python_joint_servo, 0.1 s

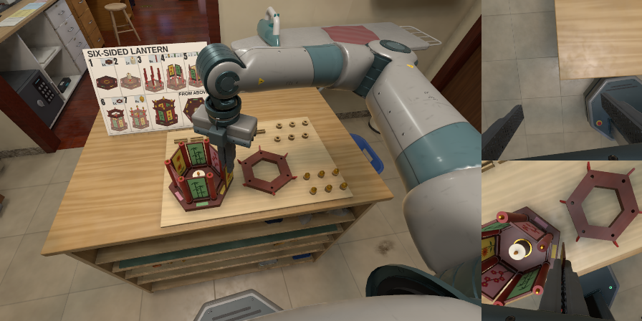R joints 87 27 -82 124 -89 98 -48, 466 -69 142, 1 -1 -100, -58 -81 0, 3. L joints -10 113 14 127 110 -80 40, 409 444 228, 0 0 -100, 0 -100 0, 128. Torso joints 659. Base. Head -14 50. Camera 129 -17 579, 62 -16 -77, -25 -97 0
right.servo_j([1.518, 0.472, -1.423, 2.157, -1.550, 1.704, -0.836])
right.gripper.move(0.003)
left.servo_j([-0.169, 1.966, 0.247, 2.216, 1.922, -1.388, 0.697])
left.gripper.move(0.128)
torso.move(0.659)
base.move(0.000, 0.000, 0.000)
head.move(-0.249, 0.879)

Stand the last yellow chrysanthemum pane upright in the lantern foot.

right.servo_j([1.514, 0.466, -1.424, 2.163, -1.553, 1.699, -0.839])
right.gripper.move(0.000)
left.servo_j([-0.169, 1.966, 0.248, 2.217, 1.922, -1.388, 0.698])
